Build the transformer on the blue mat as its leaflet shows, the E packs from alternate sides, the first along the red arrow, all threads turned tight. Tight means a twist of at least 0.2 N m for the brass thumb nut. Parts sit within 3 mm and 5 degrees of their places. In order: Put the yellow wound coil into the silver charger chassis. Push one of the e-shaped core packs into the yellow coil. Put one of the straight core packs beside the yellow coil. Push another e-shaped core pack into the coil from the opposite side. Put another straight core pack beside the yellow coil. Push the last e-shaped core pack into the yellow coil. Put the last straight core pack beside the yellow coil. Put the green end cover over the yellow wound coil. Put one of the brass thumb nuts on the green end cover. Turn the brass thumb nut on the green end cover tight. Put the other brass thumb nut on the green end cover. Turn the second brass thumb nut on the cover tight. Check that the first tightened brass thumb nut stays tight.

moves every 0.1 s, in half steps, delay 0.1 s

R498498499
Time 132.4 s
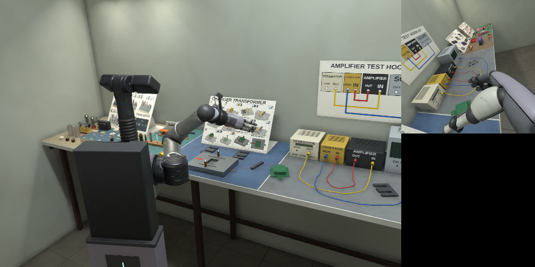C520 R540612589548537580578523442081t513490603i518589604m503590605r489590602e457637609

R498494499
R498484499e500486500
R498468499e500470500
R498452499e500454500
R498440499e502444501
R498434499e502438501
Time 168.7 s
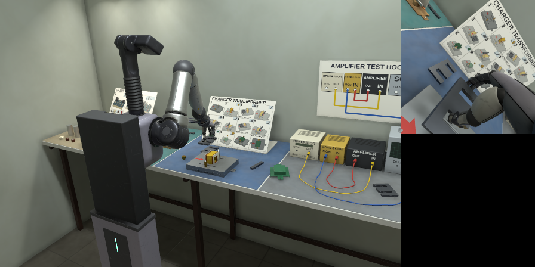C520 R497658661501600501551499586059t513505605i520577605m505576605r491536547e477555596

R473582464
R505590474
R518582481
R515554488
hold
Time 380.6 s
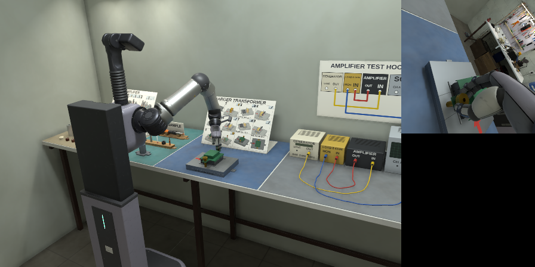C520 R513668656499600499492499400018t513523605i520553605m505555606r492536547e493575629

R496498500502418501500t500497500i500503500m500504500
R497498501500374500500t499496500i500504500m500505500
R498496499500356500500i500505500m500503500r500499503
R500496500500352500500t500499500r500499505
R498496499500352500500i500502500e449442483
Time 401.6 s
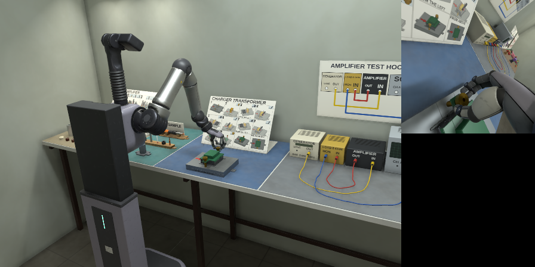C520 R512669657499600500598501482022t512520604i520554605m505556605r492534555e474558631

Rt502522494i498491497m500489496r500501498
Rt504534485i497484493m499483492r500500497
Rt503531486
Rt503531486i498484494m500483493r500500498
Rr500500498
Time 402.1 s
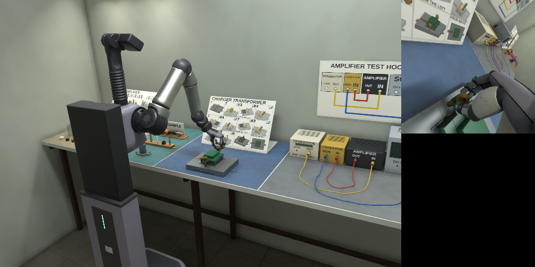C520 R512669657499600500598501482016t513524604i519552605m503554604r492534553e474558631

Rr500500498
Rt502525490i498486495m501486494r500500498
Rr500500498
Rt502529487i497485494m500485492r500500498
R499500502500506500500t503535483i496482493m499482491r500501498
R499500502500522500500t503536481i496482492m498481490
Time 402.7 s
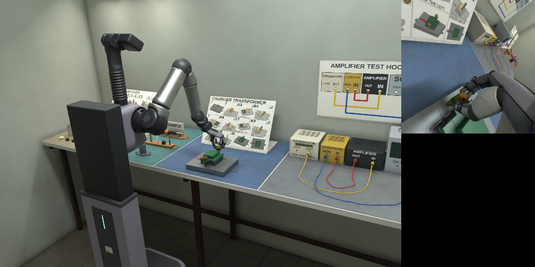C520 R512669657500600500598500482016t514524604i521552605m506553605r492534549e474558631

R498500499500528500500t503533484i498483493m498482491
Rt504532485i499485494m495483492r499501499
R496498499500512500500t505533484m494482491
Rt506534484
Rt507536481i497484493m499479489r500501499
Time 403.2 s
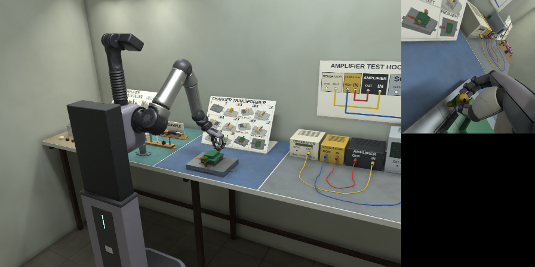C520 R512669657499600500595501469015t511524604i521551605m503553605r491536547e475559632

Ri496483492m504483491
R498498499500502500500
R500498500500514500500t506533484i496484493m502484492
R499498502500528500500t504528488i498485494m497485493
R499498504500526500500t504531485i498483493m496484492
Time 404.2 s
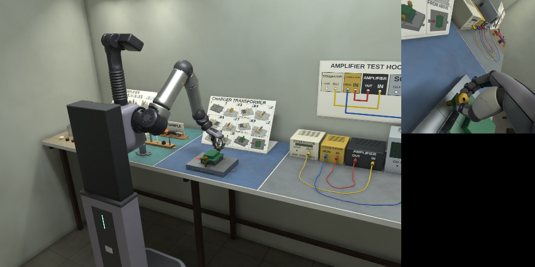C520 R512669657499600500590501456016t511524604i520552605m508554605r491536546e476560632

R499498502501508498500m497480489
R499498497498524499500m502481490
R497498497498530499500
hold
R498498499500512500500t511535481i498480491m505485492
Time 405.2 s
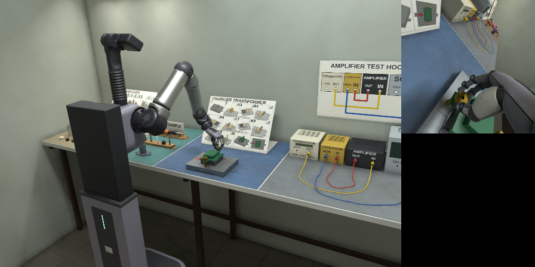C520 R512669656499600499583500444013t511525603i526551605m504552605r491536546e476561634

Rt500499500i500501500m500501500
Rt500498500i502502500m500502500
Rt501498500i501503500m500503500
Rt501497500i501504500m500504500
Rt502495500i498506500m501507500r500499504
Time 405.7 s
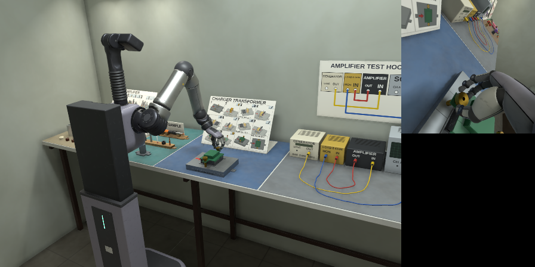C520 R512669657499600500583500444020t510522604i526554605m503555605r491536546e476561634

Rt503496500i497505500m501507500r500497505
Rt502498500i496504500m502503500r500498506
Ri497502500m501500500r500499505
Ri497501500r500500504
hold
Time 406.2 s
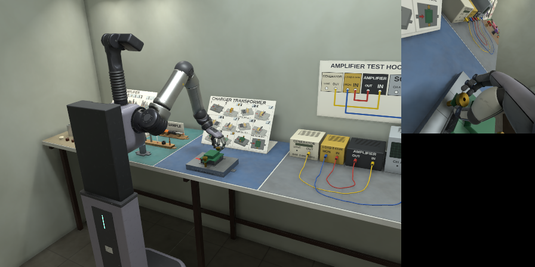C520 R512669657499600500583500444030t512518604i522560605m505561605r491534553e477561634

hold
hold
R498488499500494500500t500498500i500502500m500502500e502492488
R498478499500488500500e498484482
R498466499500480500500m500502500e495474473
R498462499500476500500e490470471
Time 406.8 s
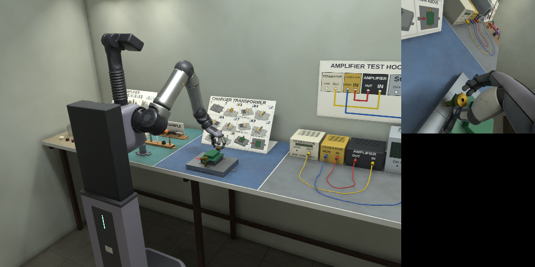C520 R512667657499600500585500447032t512517604i520562605m505562605r491534555e477560632

R498462499500478500500e490472471
R498468499500482500500e490478475
R497478501501488498500e494486483
Re497494490
R497496501
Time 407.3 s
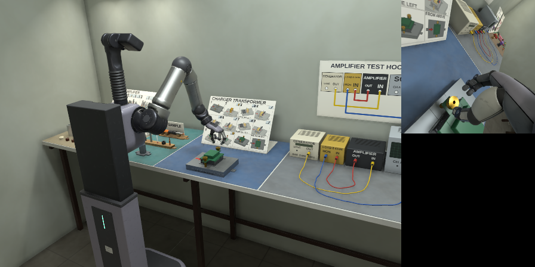C520 R512661657500600500591500459033t512516604i520562605m505562605r491534555e475555627

hold
hold
B496500500
B485500500
B468500500
B454500500
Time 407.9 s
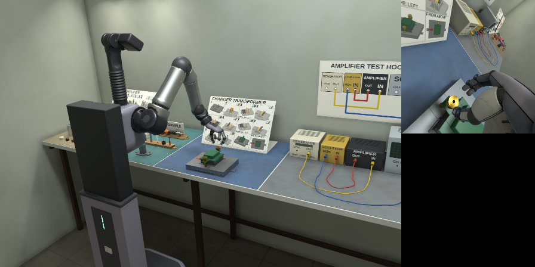C520 R512661656500600500591500459033t512516604i520562605m505562605r491534555e474555625

B445500500
B444500500
B449500500
B460500500
B476500500
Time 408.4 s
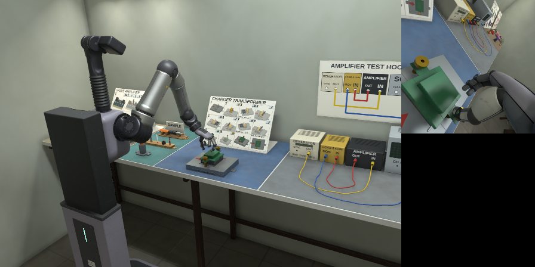C520 R498660632500600500591500459033t512516604i520562605m505562605r491534555e460555602

hold
hold
hold
hold
R495496496500500500500
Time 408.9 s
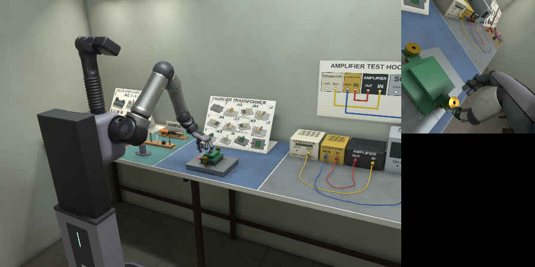C520 R495661628500600500591500459033t512516604i520562605m505562605r491534555e457555597

hold
hold
hold
R497516501
R498532499
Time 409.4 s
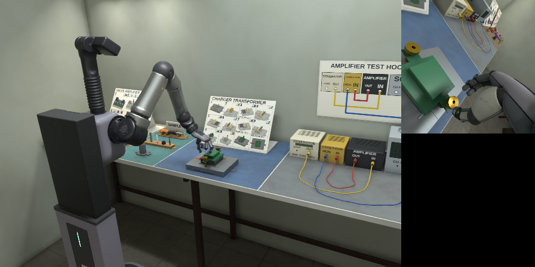C520 R495661628500600500591500459033t512516604i520562605m505562605r491534555e457555597

R498544499
R497544501
R497532501
hold
hold
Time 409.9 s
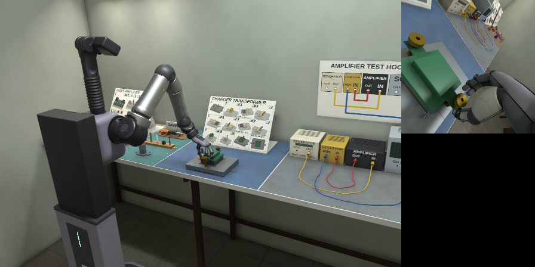C520 R495668628500600500591500459033t512516604i520562605m505562605r491534555e458559603

hold
R498498499
Rt500504500i500496500m500496500
hold
Rm500496500
Rt500503500i500496500m500496500
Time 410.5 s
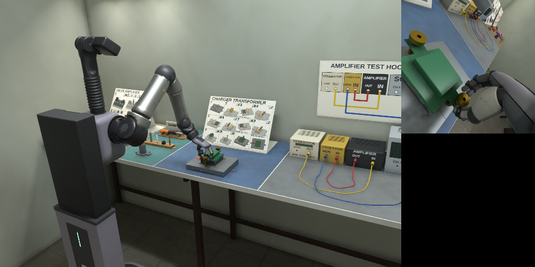C520 R495669628500600500591500459027t512519604i520559605m505559605r491534555e458560603

Ri500496500m500496500
Rt500502500m500496500
Rt500503500i500496500m500495500
Ri500496500m501500500
Rt500498501m500501500
Rt501512497i499495498m500493497
Rt503526491i498489496m499486494r500500498
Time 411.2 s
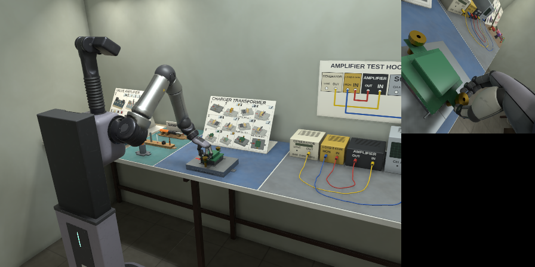C520 R495669628500600500591500459021t512521604i520553605m505556605r491534555e458560603

Rt502524491m499487495
R497498501500510500500t502523491i498489496r500500498
R498498499500524500500t502524490i498488495m500488494r500500498
R498498499500538500500m500487494r500500498e516514504
R498498499500546500500r500500498
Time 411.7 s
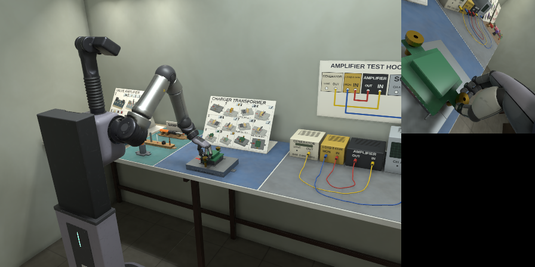C520 R495669628500600500588500453016t512524604i520552605m505554605r491534552e458560604

R498498499500550500500i498489496r500500498
R496498499500550500500t506526489i498488496m500486494r500500498
R496498499500550500500t508530487i497487495m500484493r500501498
R496498499500550500500t510533484i497485494m500482491r500501498e518520504
R496498499500542500500t511534483m499481490r500501498
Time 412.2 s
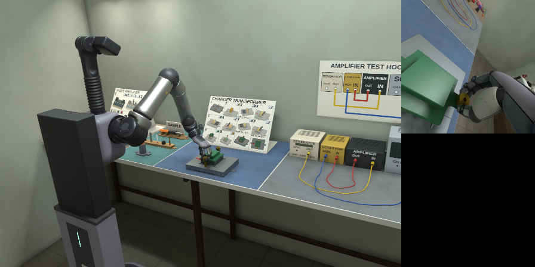C520 R495669628500600500568500426016t507524603i521551604m506554605r491535549e461564605

R496498499500528500500
Rt514534483m496480490r500501499
hold
hold
Rt515533483i495484493m505485492
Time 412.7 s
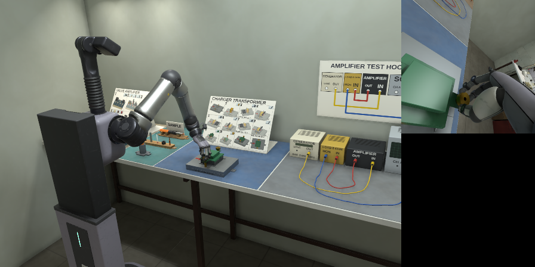C520 R495669628499600500555500417012t506526603i522551604m499551604r491536547e463566605

Rt512525490i496487495m505488494
Rt504509498i498495499m501496499
Rt499500500i499500500m497499500
R500498500t499498500i499502500m497501500
Rt500497499i500503499m498503499
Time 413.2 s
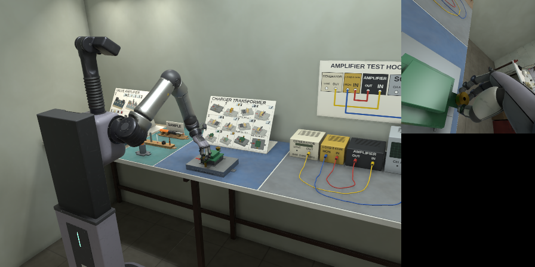C520 R495669628499600500555500417016t506524603i523552605m501553605r491536547e463566605

Rt500497499i500504499m498504499
Rt504495500i500506500m501506500r500499504
Rt505496501i498505501m502504501r500498505
Rt505498502m504503501r500498506
Ri498501501m504501501r500499504
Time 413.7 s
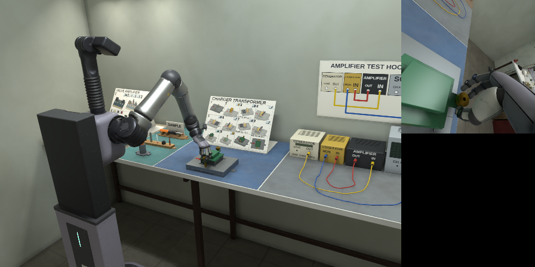C520 R495669628499600500555500417028t510519603i522559605m501559605r491534551e463566605

Rt502500501r500500503
Ri499500500m502501500
Rt501500500
Rm501500500r500500501
hold
R498498499500492500500
R498498499500476500500
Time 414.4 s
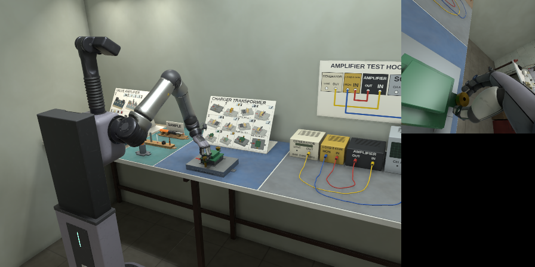C520 R495669628499600500555500417029t512518605i520559605m505560605r491534555e463566605

R498498499500470500500
hold
hold
hold
hold
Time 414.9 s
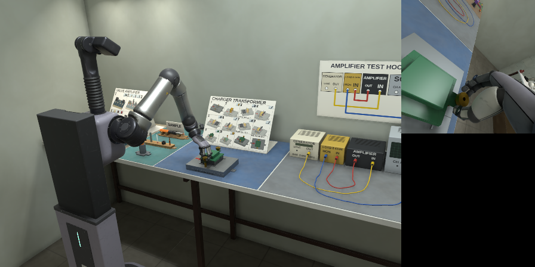C520 R495669627499600500566501425029t512518605i520560605m505560605r491534556e462564605

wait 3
R498498499
hold
hold
Rt500505500i500495500m500495500
hold
Rt500505500i500495500m500495500
Rt501500500i500495500m500494500
Ri500495500m500499500
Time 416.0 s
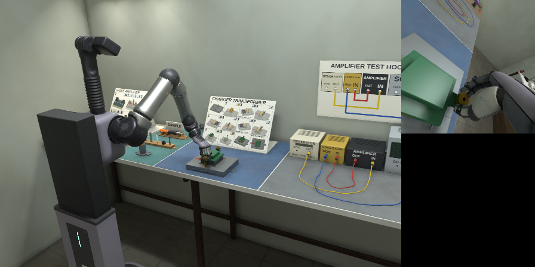C520 R495669627499600500566501425021t512521605i520555605m505555606r491534556e462564605

Rt501508498i499497499m500496498
Rt502524492i498491497m500490495r500500498
Rt504537483i497485493m499484491
Rt504539480i497482492m499482490r500500497
Ri497481492m499481491
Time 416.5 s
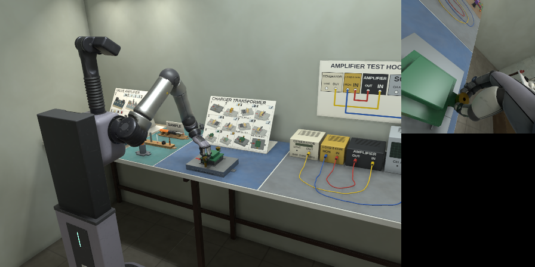C520 R495669628499600500566501425017t513524604i519553605m505554605r491534554e462564605

Rm499481491r500500498
Rr500500498
Rr500500498
hold
Rm496481490r500501498
hold
R496498499501508498500
R496498499501522498500r500501498e510510502
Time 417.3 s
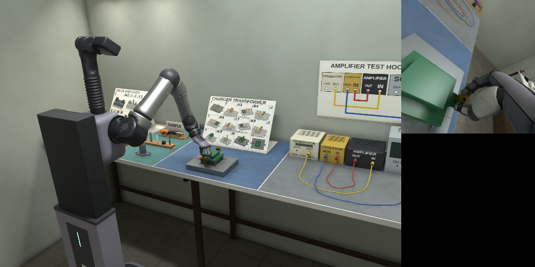C520 R495669628499600500566501425017t513524604i517553605m508554605r491535549e462564605

R496498499498528499500
R496498499498522499500
hold
hold
hold
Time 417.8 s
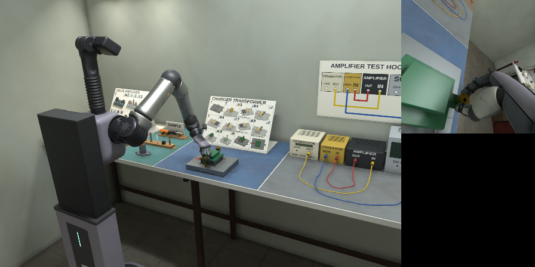C520 R495669628500600500556500417017t511524604i517552605m508554605r491536548e463566605

R494498498500502500500t505529488i500485495m497484493
Rt501511497i500495498m499494498
Rt500499500i500501500m500501500
Rt500498500i499502500m501502500
R496498499t500497500i499503500m501503500
Rt500497500i499504500m501504500
Rt501495500i500507500m499504500r500499503
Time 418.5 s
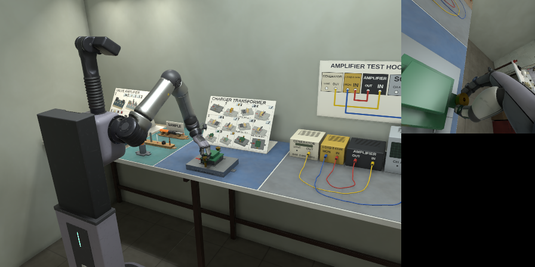C520 R495669627500600499555500417022t511521604i518555605m508557606r491536548e463566605

Rt502497500i501505500r500498505
Rm498501500r500498506
Rt501500500i501501500r500499505
R498494499t501497500i501504500m499504500
R497476497503496499500t500488500i501512500m499512499
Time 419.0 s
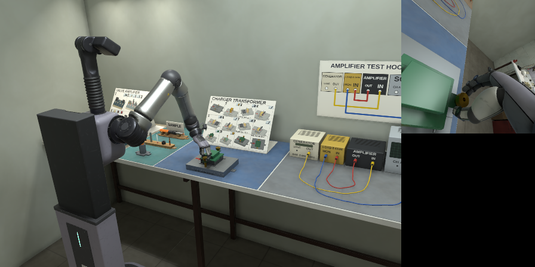C520 R495669627500600499555500417031t512517604i519561605m506561606r491534553e463566605

R494452493504492495500t500486500i501514500m500515500r500500501
R490434488508482490500t500489500m500511500
R484426479511470483500e450430452
R480424473512464479500i500502500e437426445
R479424471511460476500e428428441
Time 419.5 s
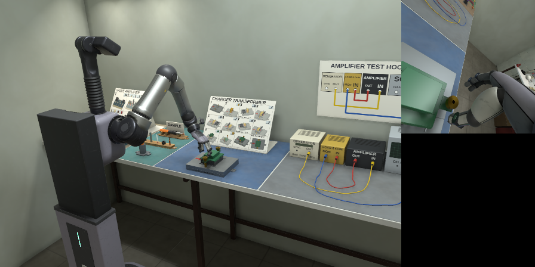C520 R494661626504600503562500421058t512504605i520575605m506575606r491534555e459558600

R479424471510460474500e422434441
R479428471510460474500
R481438476506466477500
R484452479504474482500
R490470488502484488500
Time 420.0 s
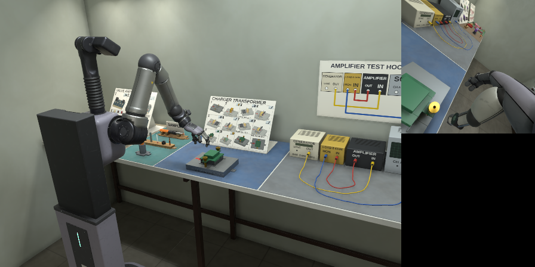C520 R491646620519597514581493441060t512503604i520576605m506575606r491534555e443545589

hold
R498494499
hold
hold
hold
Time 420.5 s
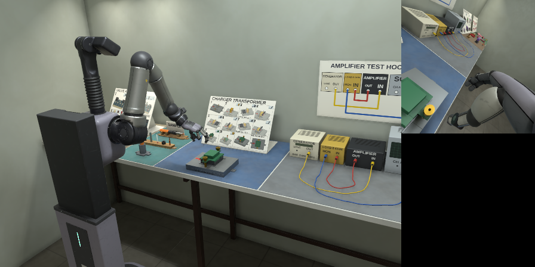C520 R490642619523596517584489447060t512503604i520576605m506575606r491534555e438543585

hold
hold
hold
hold
hold
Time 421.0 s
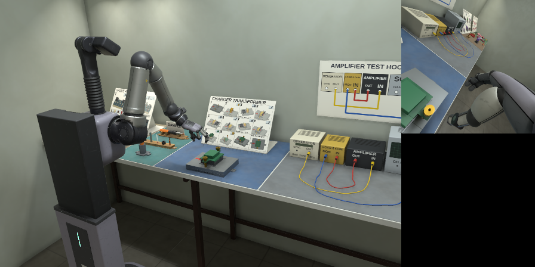C520 R490642619523596517584489447060t512503604i520576605m506575606r491534555e438543585

hold
